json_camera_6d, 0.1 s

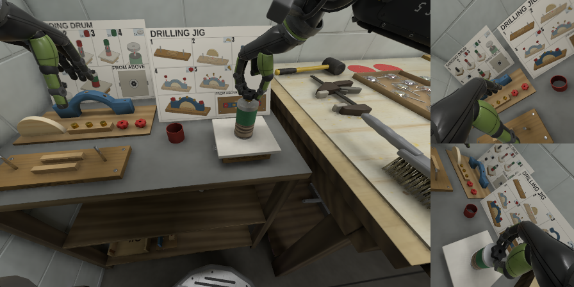R 84 -125 394, 0 71 70, -66 -53 54, 27, tips 15 25 124, 24 68 126, 6 66 125, -10 42 56, -22 42 51. L -283 -114 331, 0 71 70, 17 69 -70, 96, tips 15 12 123, 21 -106 124, 4 -106 125, -13 -107 122, -28 -104 102. Base. Head 7 45. Camera 320, 0 -71 -70
{"right": {"position": [0.084, -0.125, 0.394], "rotation": [-0.753, 0.462, -0.468, -0.658, -0.527, 0.538], "gripper": 0.027, "thumb": [0.015, 0.025, 0.124], "index": [0.024, 0.068, 0.126], "middle": [0.006, 0.066, 0.125], "ring": [-0.010, 0.042, 0.056], "little": [-0.022, 0.042, 0.051]}, "left": {"position": [-0.283, -0.114, 0.331], "rotation": [0.985, -0.117, 0.125, 0.171, 0.694, -0.699], "gripper": 0.096, "thumb": [0.015, 0.012, 0.123], "index": [0.021, -0.106, 0.124], "middle": [0.004, -0.106, 0.125], "ring": [-0.013, -0.107, 0.122], "little": [-0.028, -0.104, 0.102]}, "base": [0.000, 0.000, 0.000], "head": [0.120, 0.777]}

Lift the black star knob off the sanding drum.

{"right": {"position": [0.095, -0.139, 0.382], "rotation": [-0.770, 0.448, -0.454, -0.638, -0.538, 0.551], "gripper": 0.012, "thumb": [0.017, 0.040, 0.120], "index": [0.023, 0.058, 0.124], "middle": [0.007, 0.059, 0.123], "ring": [-0.011, 0.042, 0.057], "little": [-0.021, 0.041, 0.052]}, "left": {"position": [-0.257, -0.115, 0.336], "rotation": [0.985, -0.117, 0.126, 0.171, 0.694, -0.700], "gripper": 0.096, "thumb": [0.015, 0.012, 0.123], "index": [0.021, -0.106, 0.124], "middle": [0.004, -0.106, 0.125], "ring": [-0.013, -0.107, 0.122], "little": [-0.028, -0.104, 0.102]}, "base": [0.000, 0.000, 0.000], "head": [0.120, 0.777]}
